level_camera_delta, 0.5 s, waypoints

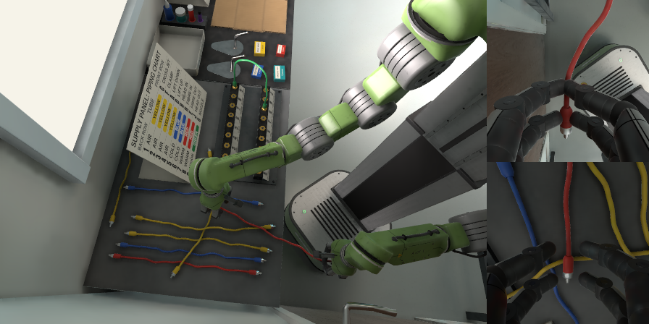R -53 921 242, 5 100 -3, -44 0 -90, 22, tips 19 -19 147, 18 19 146, -18 19 147, -18 -19 146. L 293 929 70, -4 100 0, 10 0 100, 0, tips 18 1 145, 18 -7 147, -18 -12 146, -18 9 145. Base. Camera 1776, 3 92 39, 100 -3 0

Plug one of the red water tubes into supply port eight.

R500488500500501499499t500500500i500500500m500500500r500500501 L500500500500500500500t500468475i500547459m500545465r500456466 B500500500
